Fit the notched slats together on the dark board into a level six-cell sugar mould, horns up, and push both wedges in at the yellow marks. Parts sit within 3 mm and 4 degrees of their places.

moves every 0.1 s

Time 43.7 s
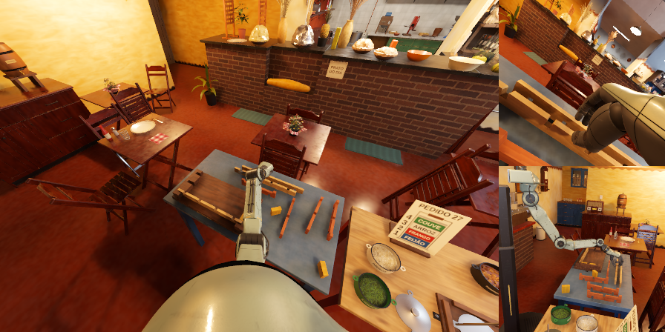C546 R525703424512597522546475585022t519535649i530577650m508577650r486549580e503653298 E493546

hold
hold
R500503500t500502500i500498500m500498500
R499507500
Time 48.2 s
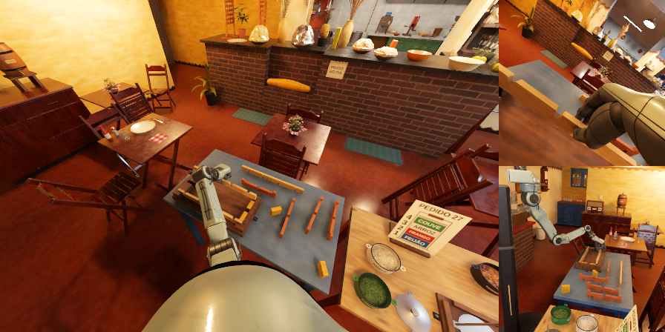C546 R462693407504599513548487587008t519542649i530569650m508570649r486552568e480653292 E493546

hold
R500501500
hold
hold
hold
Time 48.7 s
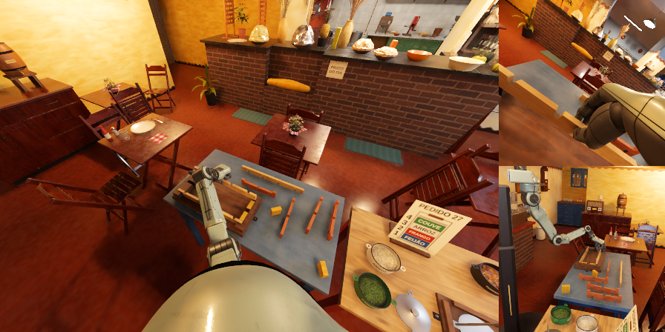C546 R462694407504599513548487587008t519542649i530569650m508570649r486552568e480654292 E493546

R500501500
R499503500501499500500
R499504500501499499500
R499503500501500499500
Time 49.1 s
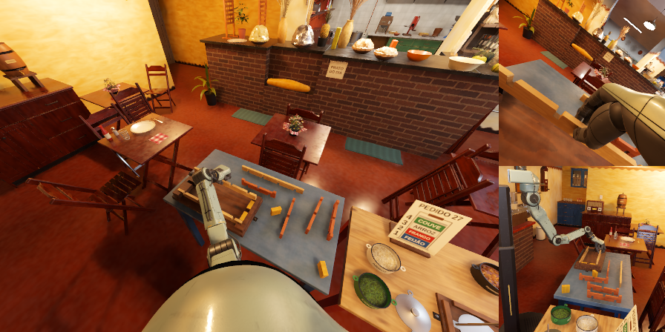C546 R462695407505599514547486587008t519542649i530569650m508569649r486552568e480654292 E493546

R499501500
hold
hold
R500500500501500500500
R499501501
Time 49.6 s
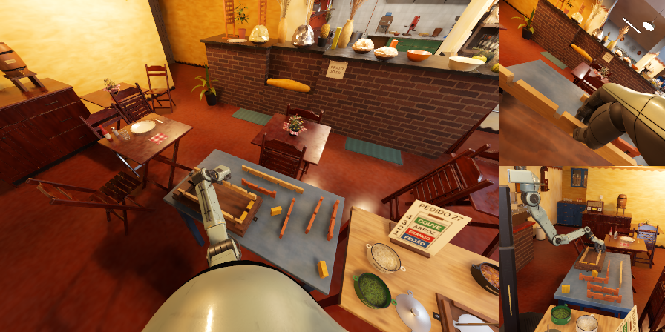C546 R461696407505599515547485587008t519542649i530569650m508570649r486552568e480654291 E493546

R499503500
R500504500
R502505499
R503504499
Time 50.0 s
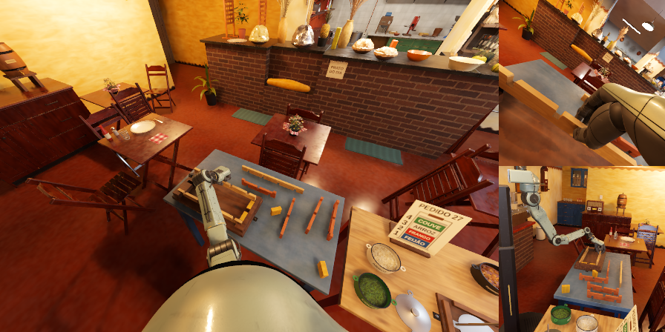C546 R461698408505599515547484587008t519542649i530569650m508570649r486552568e480654291 E493546

R502505499
R500505499
R499504500
R499503500500500499500
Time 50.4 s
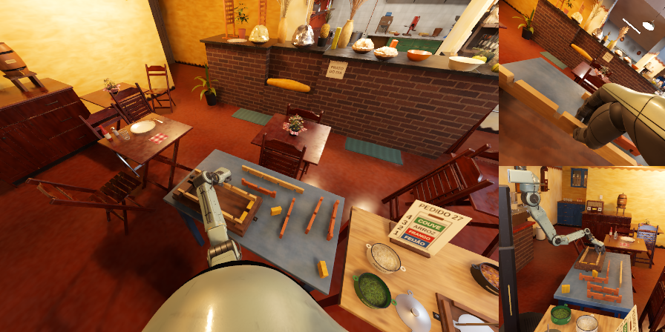C546 R462700407505599515547484587008t519542649i530569650m508569649r486552568e481654291 E493546

hold
hold
R500499500
hold
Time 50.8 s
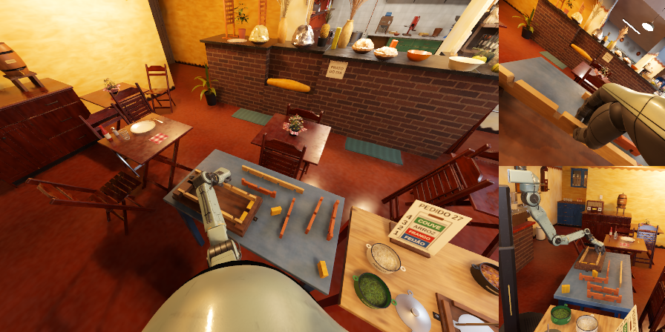C546 R462700407506599515547484587008t519542649i530569650m508569649r486552568e480654291 E493546

R500500500t502520494i498490497m500493497
R500503500499500500500t501507498i500497499m500497499
R500507501t500499500i500501500m500501500
R500508501
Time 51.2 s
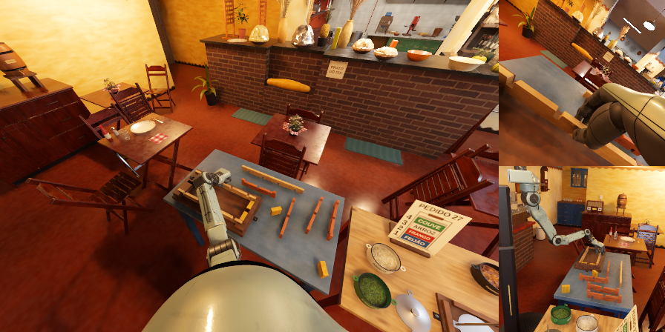C546 R462703408506599514547485587011t519540649i531570650m508571650r486552568e480654291 E493546

R500509500
R500507499
R500505499i500499500m500499500
R500504500t500502500
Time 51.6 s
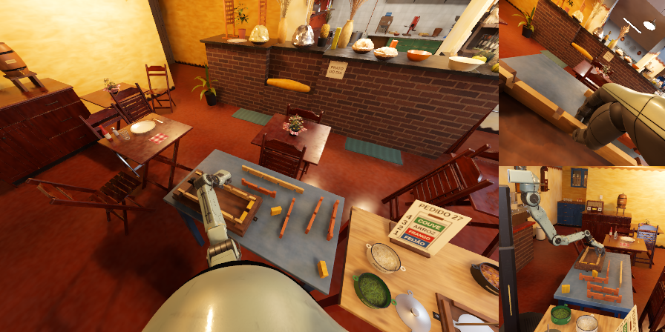C546 R461705408506599514547485587012t519540649i530571650m508571650r486552568e480654291 E493546

R500502500
Rt500503499i500498499m500498499
hold
Rt500502499i500500499m500500499
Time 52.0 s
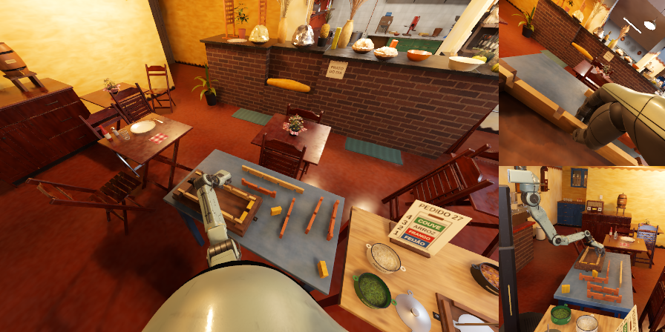C546 R462706408506599514547485587011t519540649i531570650m508571650r486552568e480654291 E493546

R500499500t500498499i499504499m499504499
R500498500t500496499i499507499m500507499r500498505
Rt501495499i500507500m500507500r500497507
R500498500t500497500i501503501m501503501r500497508
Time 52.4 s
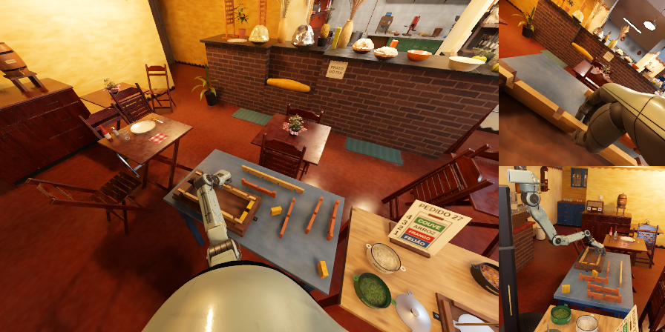C546 R461705408506599514547485587022t519536648i530577649m508578649r486549573e480654291 E493546

R500495500r500499507
R500491500t500500501
R502482500r500500503
R506474500499500500500
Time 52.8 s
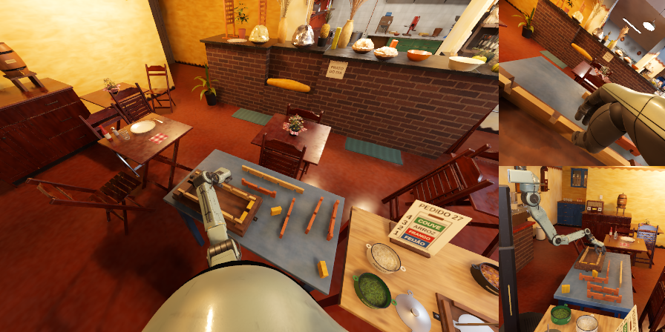C546 R462699408506599514547485587022t519535649i531577650m508577650r486548579e480654291 E493546

R517477500498499500500
R529486499498499500500
R541494498497500501500
R549498499497500502500
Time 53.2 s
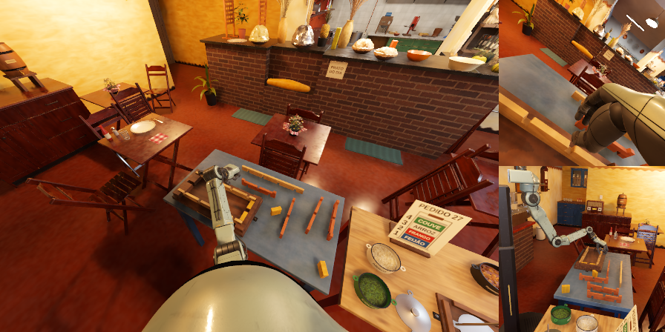C546 R477693407505599510546489588022t519535649i531577650m508577650r486548579e485655291 E493546

R553500499497500502500
R553500498496500501500
R553501498496500501500
R553502499497500501500
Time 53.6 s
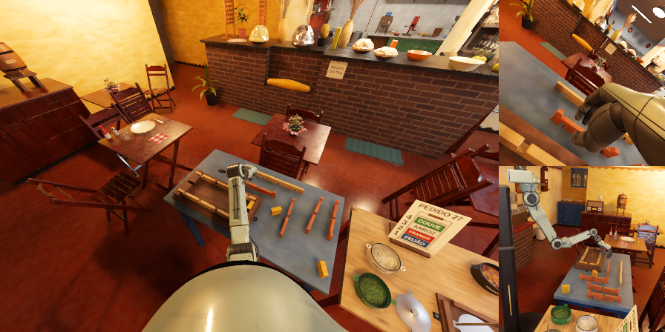C546 R500694406502600505546495588022t519535649i531577650m508577650r486548579e495656291 E493546

R551508499497500501500
R548514498497500501500
R538516499498500501500
R526515499498500501500
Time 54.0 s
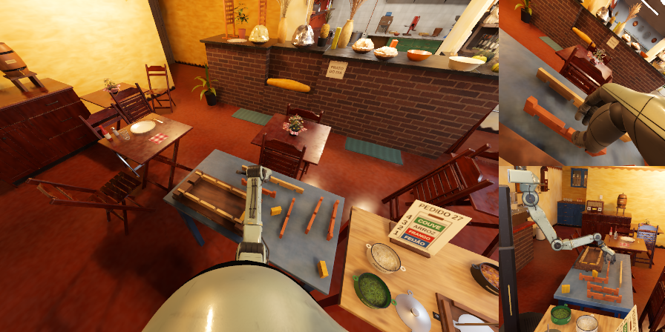C546 R519700405500600500546500589022t519535649i531577650m508577650r486548579e503656291 E493546

R513511499
R504506500
hold
hold
hold
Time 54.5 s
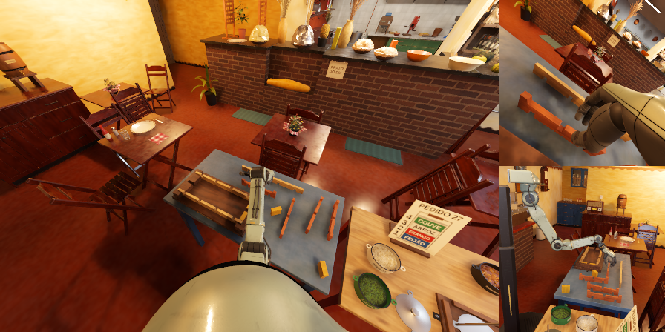C546 R522702405500600500546500589022t519535649i531577650m508577650r486548579e505656292 E493546

R499503500t500498500i500502500m500502500
R499507500500500499500
R499511500
R499513500
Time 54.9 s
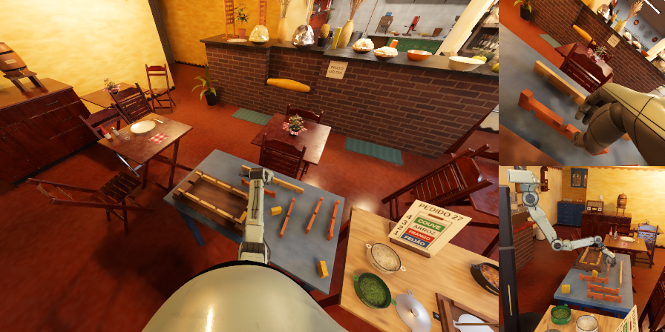C546 R521705405501600500546500589026t519534649i531579650m508579650r486548579e504656291 E493546

R499513500
R500513500
R500509500501501500500
R500506500
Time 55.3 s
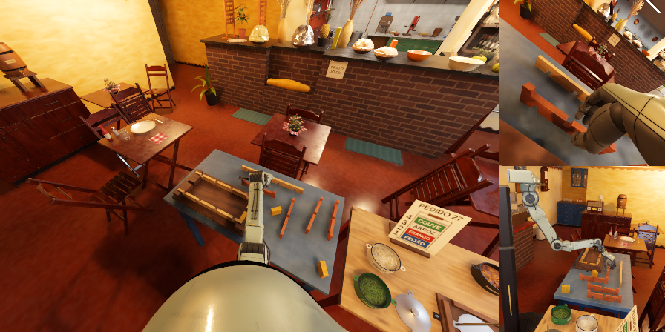C546 R521710405500600500547500588026t519534649i531579650m508579650r486548579e504656291 E493546

R500503500
hold
hold
Rt500505500i500496500m500497500
Rt500506500i500494500m500495500
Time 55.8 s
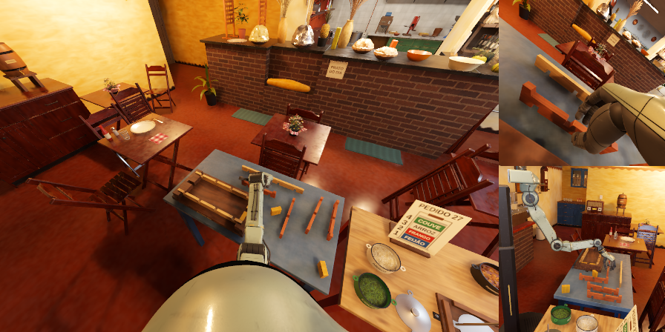C546 R521711406501600500547499588025t519534649i531578650m508579650r486548579e504657291 E493546

Rt500506500i500494500
Rt500505500i500494500m500495500
Rt500505500i500494500m500495500
Rt500505500i500494500m500495500
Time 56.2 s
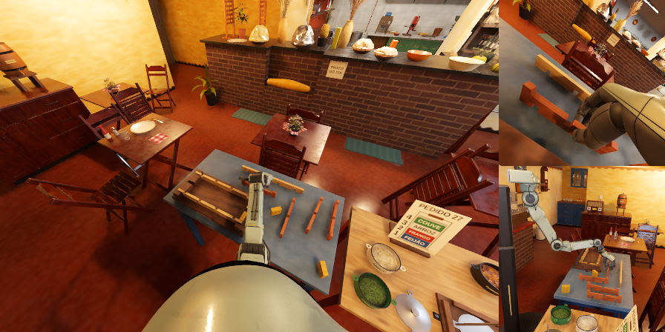C546 R521711406501600500547499588012t519540649i531571651m508572650r486548579e504657291 E493546

Rt500500499i500499499m500495500
Rt501506498i499496498m500498499
Rt502516495i498492497m499495497r500501498
Rt503525491i498488496m499492495r500500496
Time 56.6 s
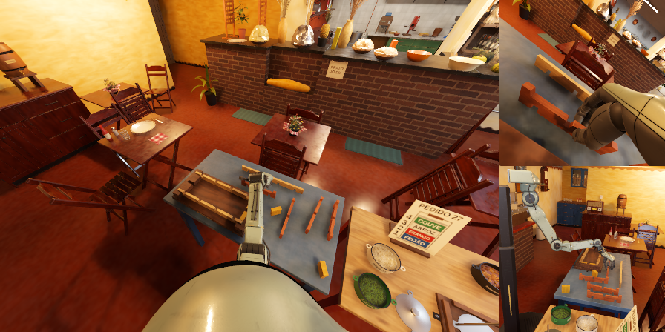C546 R521711406501600500547499588010t519540649i531569650m509570650r486548579e504657291 E493546

R500497500t503526491i497487496m499490495
R500493500r500500497
R499484499500498500500i497487495r500500497
R497472497500495500500r500500497
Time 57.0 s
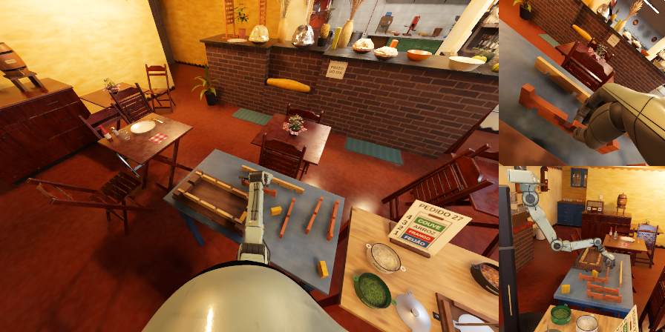C546 R521708405501600500546499589008t519542649i530569651m508570649r486549574e504657290 E493546

R494463494500491500500r500501497
R491459491500486500500r500501497
R490464488499483500500
R489474487499482500500r500501497
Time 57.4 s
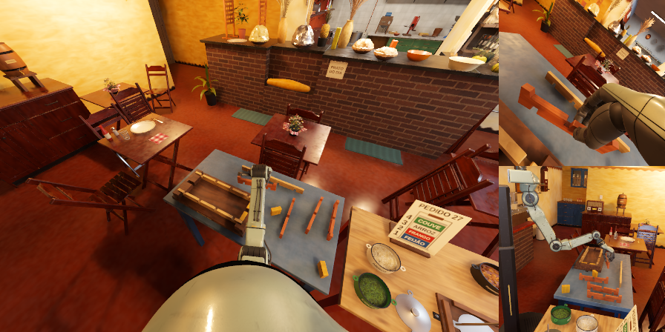C546 R518691402501600501528499596008t519542649i531569650m508570649r486550571e505658289 E493546

R488485488499481501500
R488494488499481501500
R489498488500481500500t503524491r500501498
R488500487500481500500
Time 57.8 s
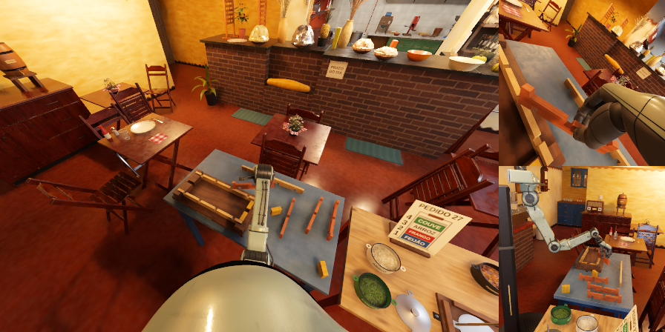C546 R513687397501600500503500600008t519542649i531569650m508570649r486550569e506659285 E493546

R488500487499481501500
R489500487499481501500
R489500488500481501500
R488500488500481501500
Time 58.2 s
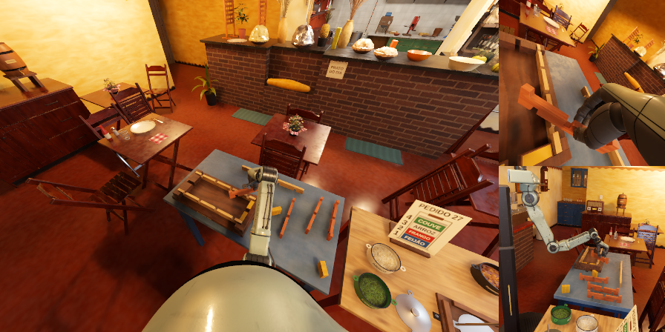C546 R507687390501600501470499595008t519542649i531569650m508570649r486551567e507660283 E493546

R488500487499481500500
R489500487499482500500
R489500488499482501500
R489500488499481501500
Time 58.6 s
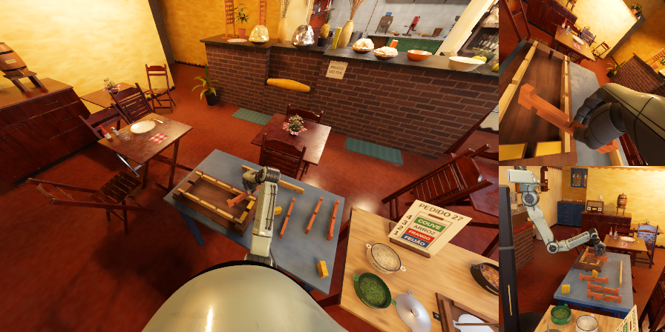C546 R502687385501600500444500583008t519542649i531569650m508570649r486551567e508660283 E493546

R489500488500481500500
R488500488500482500500
R488501488499482501500
R489502488499482501500
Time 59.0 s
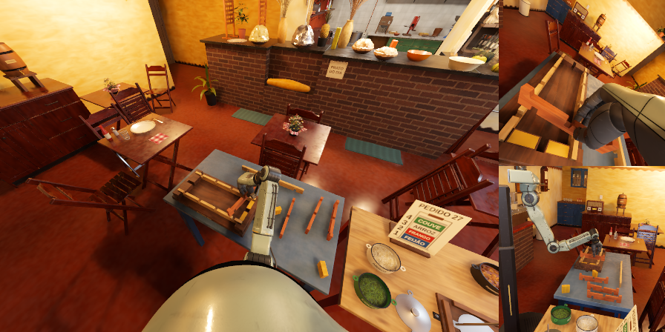C546 R497688379500600501422500563008t519542649i531569650m508570649r486551567e508659284 E493546

R491506490499485500500
R493510493499489500500
R496509495500493500500
R498506498
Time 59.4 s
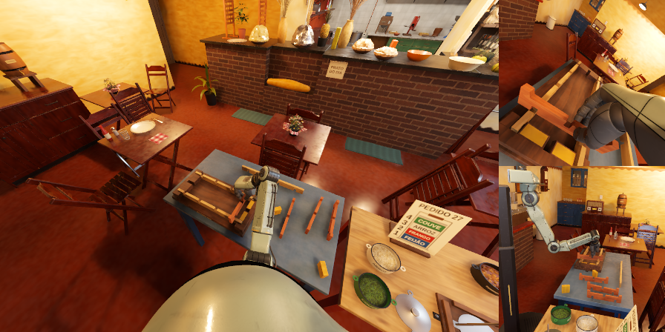C546 R493691376501600501412500548008t519542649i531569650m508570649r486551567e508659285 E493546

R500503499
hold
hold
hold
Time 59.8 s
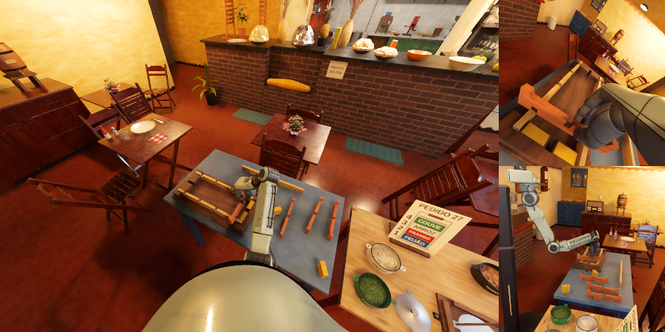C546 R493692375500600500412500548008t519542649i531569650m508570649r486551567e508659284 E493546

R500500500499501502500
R500501500499502503500
R500502500499503503500
R499503499499503503500
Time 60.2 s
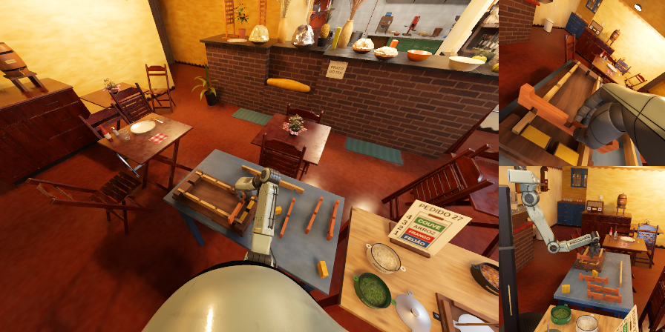C546 R493693375496600499414497550008t519542649i531569650m508570649r486551567e508660284 E493546

R499506500
R500509500
R500510500
R500510500
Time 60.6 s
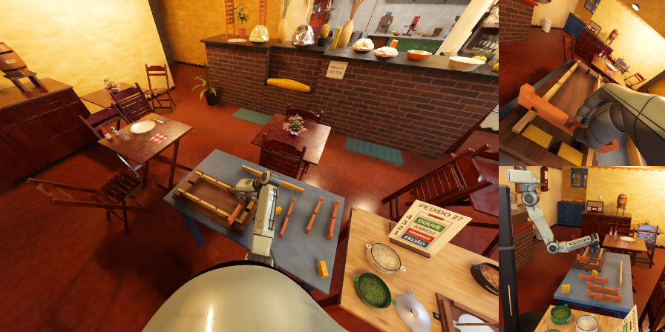C546 R493697375496600499414497551008t519542649i531569650m508570649r486551567e508660283 E493546

R500510500
R500509499
R500507500
R500505500
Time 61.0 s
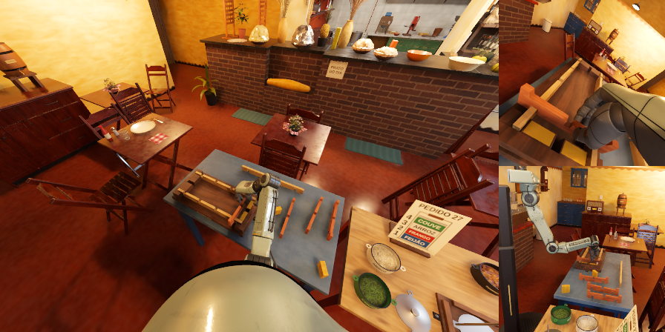C546 R493700375496600499414497551008t519542649i531569650m508570649r486551567e508660282 E493546

hold
hold
hold
R499503499t501512496i499494498m500494498
R499506499t501500500i500499500m500499500
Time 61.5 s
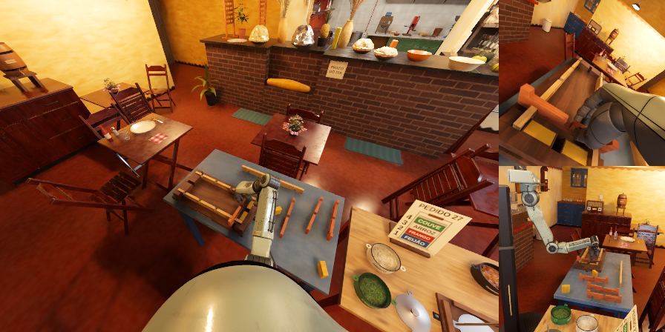C546 R493702375496600499414497551008t519542649i531569650m508570649r486551567e508661282 E493546

R500507500t500499500i500501500m500501500
R500505500
R500503500
Ri500499500
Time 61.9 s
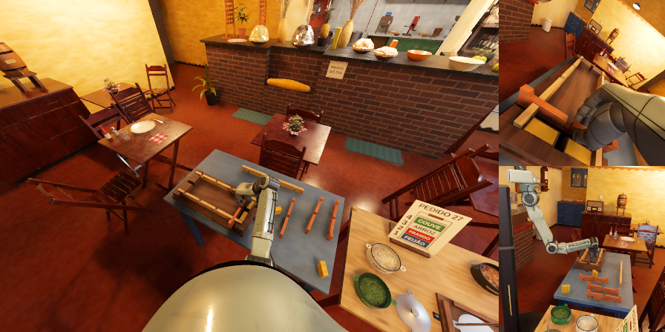C546 R493704375496600499414497551012t519540649i531571650m508572650r486551567e508661281 E493546

Rt500502500m500499500
R500500500
Rt500503499
Rm500498499
Rt500502499i499500499m500500499
Rt500498499i499504499m500504499
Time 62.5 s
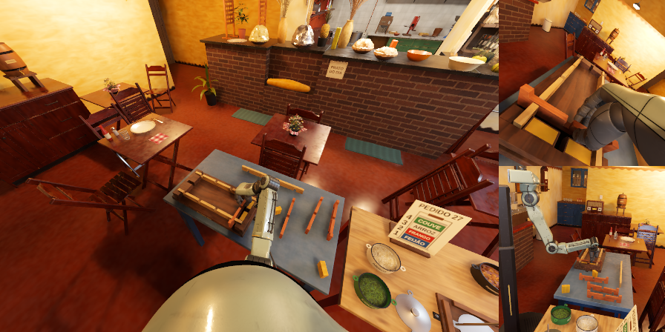C546 R493704375496600499414497551011t519540649i531570651m508571650r486551567e508661281 E493546

R500499500t500496499i499508498m499507499r500498505
Rt501495499i500507499m500507500r500499506
R500498500t501496501i501503501m500503501r500499506
R500495500i501500501m500499501r500499507
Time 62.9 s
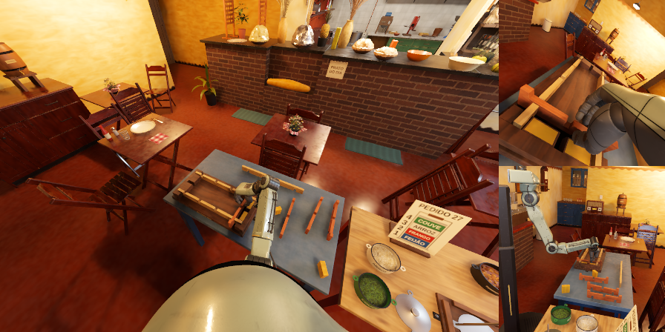C546 R493704375496600499414497551023t519536648i530578649m508579649r486550573e508661281 E493546

R501491499t500499501r500499506
R504483498501500499500r500499505
R509478496503500498500
R520482491506499496500
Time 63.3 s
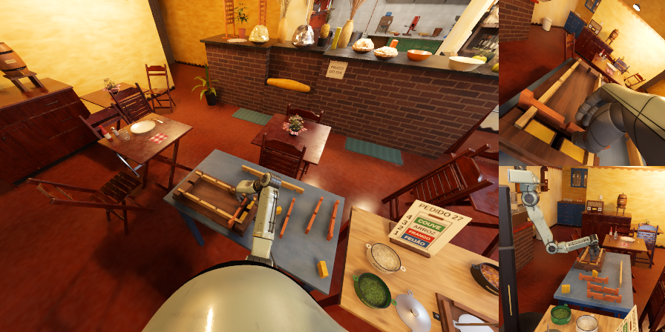C546 R495697374497600501414497551022t519535649i531577650m508577650r486548579e508661281 E493546

R531490486508498494500
R540496482511499493500
R546500479513499492500
R547501478513498492500
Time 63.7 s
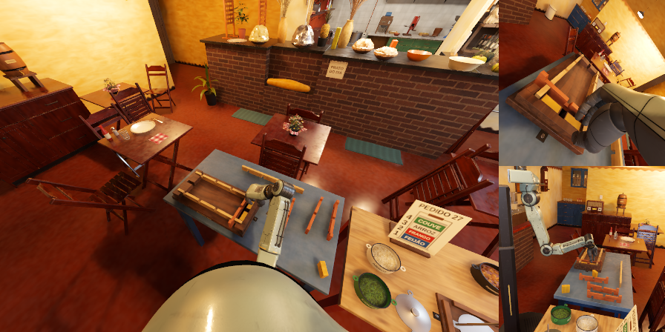C546 R512694367507598518413497549022t519535649i531577650m508577650r486548579e510665270 E493546

R547501479513498492500
R547503480513498491500
R547506480513498491500
R547513480512499491500
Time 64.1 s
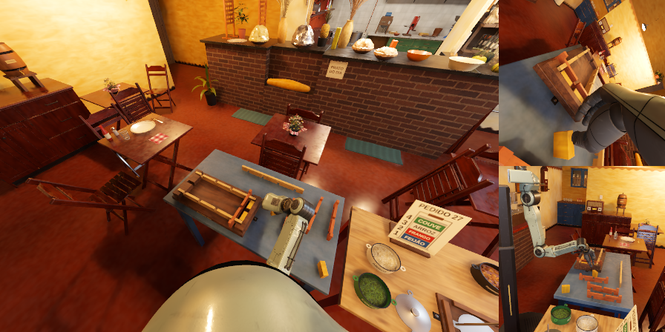C546 R534695359518591538411498545022t519535649i531577650m508577650r486548579e510667258 E493546

R544519481512499492500
R535520485510499494500
R524519490506500495500
R513513494503500497500
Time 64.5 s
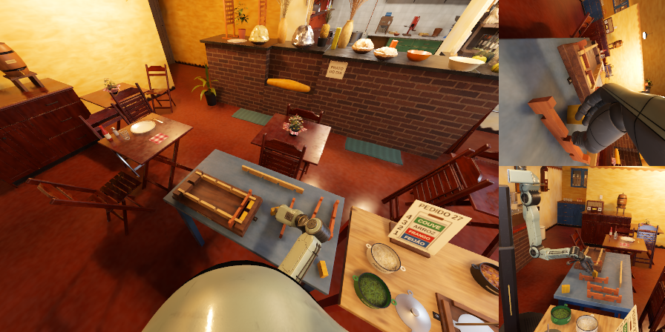C546 R550703353525582552410499544022t519535649i531577650m508577650r486548579e508668251 E493546

R504506498
R501502500
hold
hold
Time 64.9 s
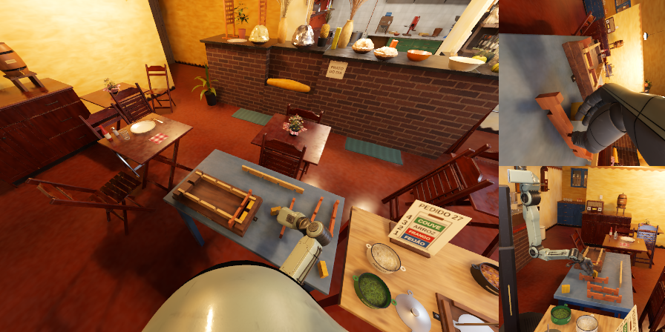C546 R551704352525581553410500544022t519535649i531577650m508577650r486548579e508668251 E493546

R500503500500500499500t500498500i500502500m500502500
R499507500
R499511500
R499513500
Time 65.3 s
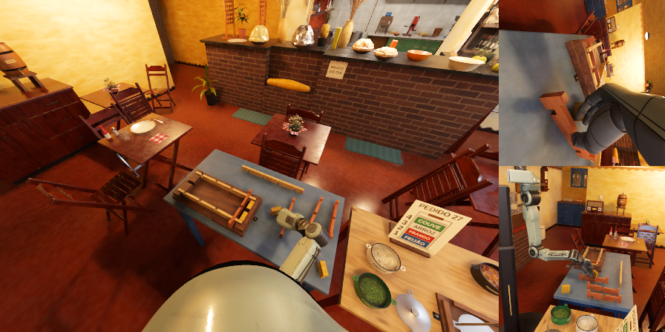C546 R551708352526581553410500544026t519533649i531579650m508578650r486548579e508668250 E493546

R499514500
R500513500
R500510499
R500506499
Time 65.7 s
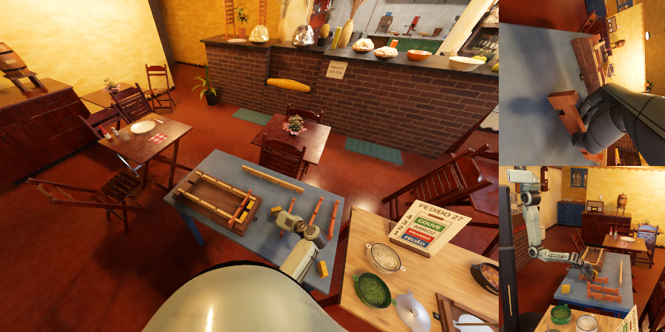C546 R551713352526581553410500544026t519533649i531579650m508578650r486548579e507668250 E493546

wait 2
R500500500
hold
Rt500503500i500499500m500498500
Rt500506500i500495500m500495500
hold
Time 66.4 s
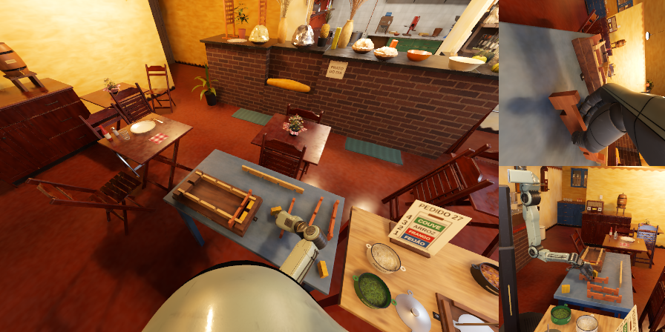C546 R551713352526581553410500544022t519536649i531577650m508577650r486548579e507668250 E493546

Rt500505500i500495500m500495500
Rt500505500i500495500m500495500
Rt500505500i500495500m500495500
Rt500500499i500495500m500495500
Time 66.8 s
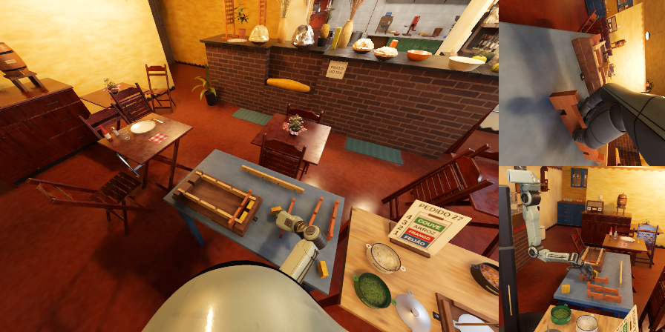C546 R551713352526581553410500544011t519541649i531571650m508571650r486548579e507668250 E493546

Rt500505498i499498499m500498499
Rt501515495i499495498m500495497r500500498
Rt503525492i498492496m500492495r500500496
Rt503525491i498490496m499489495
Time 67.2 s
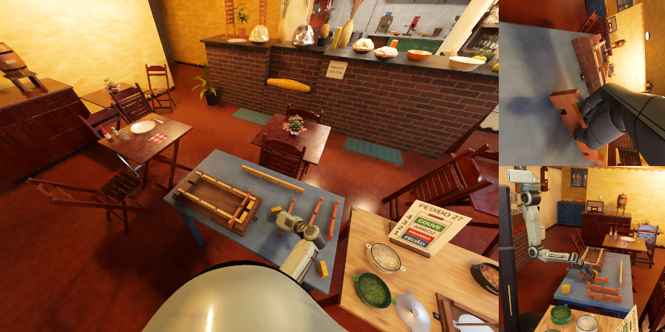C546 R551713352526581553410500544008t520543648i531570650m509570650r486548577e507668250 E493546

R500497500i498489496r500500496
R500492500r500500497
R499483501t502522492r500500497
R496475501r500501497
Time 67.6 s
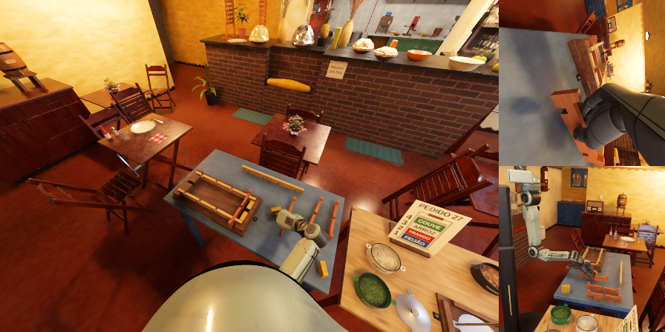C546 R550708352526581553410501544008t520543648i531571650m508570650r486548573e507668250 E493546

R489470503
R481468505500501500500r500501497
R471467508
R464468510m500488494r500501497
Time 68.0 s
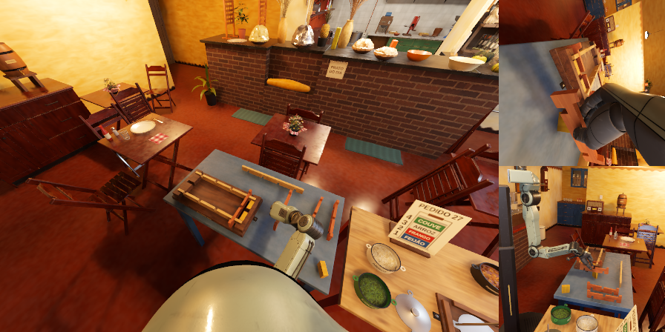C546 R540694355527581552411501545008t520543648i531571650m508570650r486550569e506668249 E493546

R461471511
R460475511
R460484511r500501499
R461493511501500501500
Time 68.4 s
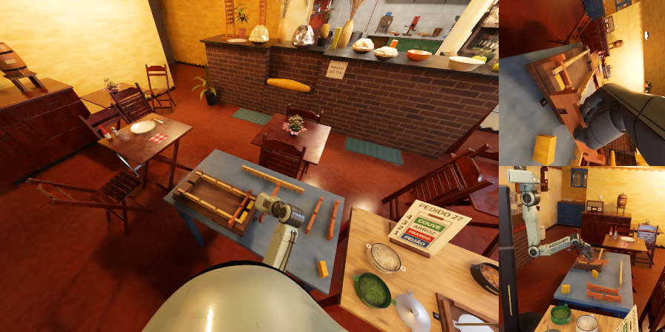C546 R523685360527581552411501545008t520543648i531570650m509570650r486551567e503669249 E493546

R461498511501501501500
R461500511
R461501511
R461500511
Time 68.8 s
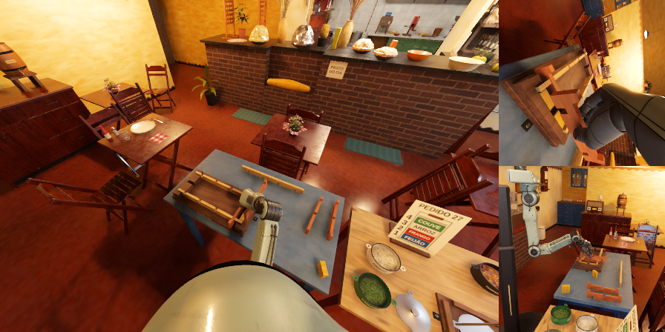C546 R505685365528581552411501546008t520543648i531570650m509570650r486551567e502669248 E493546

R460500511
R460500510
R461500510
R461500511501501501500
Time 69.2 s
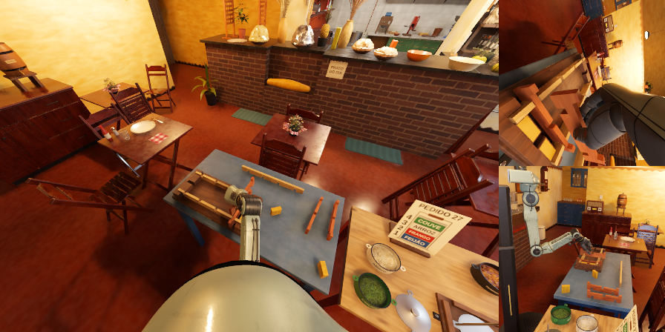C546 R487685370528581552412501547008t520543648i531570650m509570650r486551567e500668250 E493546

R461500511
R461500511500500500500
R461502511
R463505510
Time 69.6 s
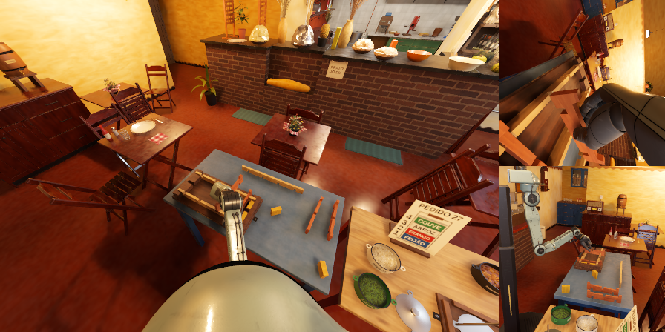C546 R470686375529581551412501548008t520543648i531570650m509570650r486551567e498668256 E493546

R471511508
R479516506501500501500
R489517502
R497515500
